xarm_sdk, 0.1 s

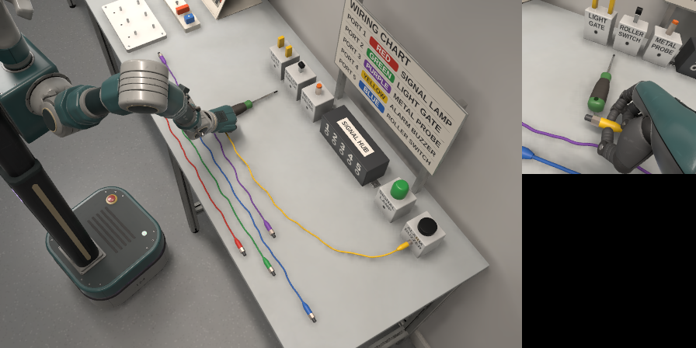R 418 -307 40, 11 37 -92, 96 -28 1, 2, tips 18 34 106, 18 57 108, 6 45 63, -10 41 57, -22 41 51. Base. Camera -159 -1064 1300, 37 36 -86, 71 -71 0
arm.set_servo_cartesian([418.2, -307.0, 39.7, 179.6, -23.0, 73.8])
arm.set_gripper_position(14)
arm.move_thumb(17.8, 34.3, 106.0)
arm.move_index(18.4, 57.1, 108.2)
arm.move_middle(6.4, 44.6, 62.9)
arm.move_ring(-10.1, 41.3, 56.7)
arm.move_little(-21.7, 41.2, 51.0)
base.move(0.0, 0.0, 0.0)

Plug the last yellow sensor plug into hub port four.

arm.set_servo_cartesian([418.0, -307.2, 63.4, 179.8, -22.9, 73.8])
arm.set_gripper_position(0)
arm.move_thumb(18.2, 42.4, 102.9)
arm.move_index(19.9, 48.1, 104.0)
arm.move_ring(-9.6, 41.7, 55.5)
arm.move_little(-21.3, 41.2, 50.7)
base.move(-0.1, 0.0, 0.0)
